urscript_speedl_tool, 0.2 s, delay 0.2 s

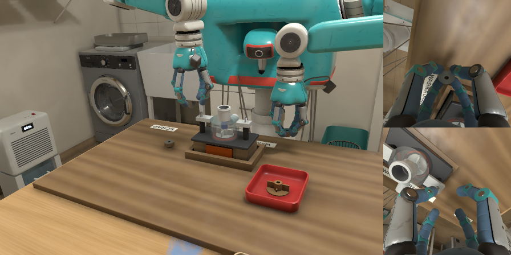R -13 225 727, -1 100 0, -81 0 59, 44, tips 0 -29 124, 29 0 123, 0 29 123, -28 0 123. L 212 311 694, 1 100 0, 60 0 -80, 19, tips 0 15 122, 16 0 122, 0 -17 123, -16 0 122. Base. Camera 383, -3 38 92, 100 7 0

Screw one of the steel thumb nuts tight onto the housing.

speedl(in_tool([-0.020, 0.064, 0.066, 0.01, 0.02, -1.88]), a=5) # right
rq_move(164) # right
set_thumb([0.000, 0.000, 0.000]) # right
set_index([0.000, 0.000, 0.000]) # right
set_middle([0.000, 0.000, 0.000]) # right
set_ring([0.000, 0.000, 0.000]) # right
speedl(in_tool([-0.137, -0.068, -0.158, 0.01, 0.01, -0.35]), a=5) # left
rq_move(247) # left
set_thumb([0.000, 0.000, 0.000]) # left
set_index([0.000, 0.000, 0.000]) # left
set_middle([0.000, 0.000, 0.000]) # left
set_ring([0.000, 0.000, 0.000]) # left
set_base([0.000, 0.000, 0.00])
